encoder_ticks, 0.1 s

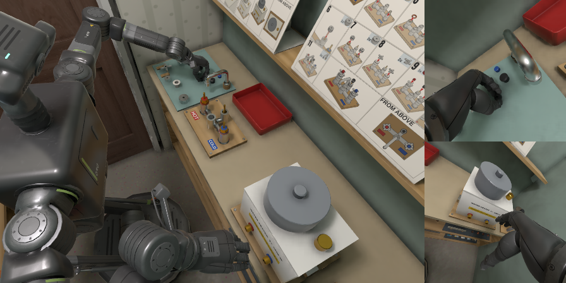R joints 88 82 -59 138 -102 86 -125, 362 -292 237, 0 0 -100, 100 0 0, 96, tips 15 -12 123, 21 106 124, 4 106 125, -13 107 122, -28 104 102. L joints 76 88 -92 103 52 -45 59, 438 523 26, 0 -1 -100, -91 -42 0, 10, tips 15 -33 124, 24 -57 126, 7 -58 125, -10 -42 56, -22 -42 51. Torso joints 258. Base. Camera 347 -406 834, 8 56 -82, 99 -17 -2
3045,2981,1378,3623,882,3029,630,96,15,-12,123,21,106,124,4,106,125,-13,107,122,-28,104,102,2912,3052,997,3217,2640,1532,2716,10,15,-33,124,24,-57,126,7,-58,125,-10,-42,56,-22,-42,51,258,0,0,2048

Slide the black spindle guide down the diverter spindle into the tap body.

3044,2981,1378,3623,882,3029,630,96,15,-12,123,21,106,124,4,106,125,-13,107,122,-28,104,102,2924,3060,1013,3225,2661,1510,2694,0,16,-41,122,23,-52,124,6,-55,123,-10,-44,56,-21,-41,51,258,0,0,2048
